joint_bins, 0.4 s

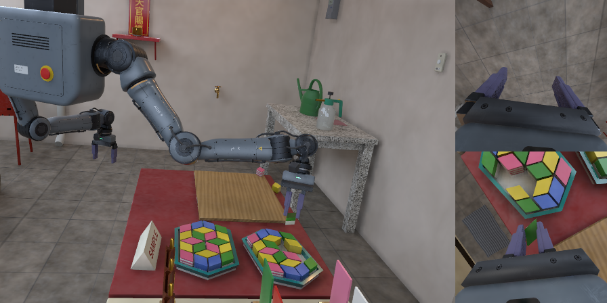R joints -11 39 73 68 0 -108 -79, 27 -831 838, -38 -1 -93, -3 100 0, 25. L joints 13 -3 -13 80 1 -94 12, 497 138 684, 0 0 -100, 0 100 0, 94. Torso joints 381. Base. Camera -1051 -904 1340, 92 25 -30, 29 -95 11

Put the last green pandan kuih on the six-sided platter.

112 145 158 86 142 135 143 63 128 128 128 128 128 128 128 255 128 128 128 128
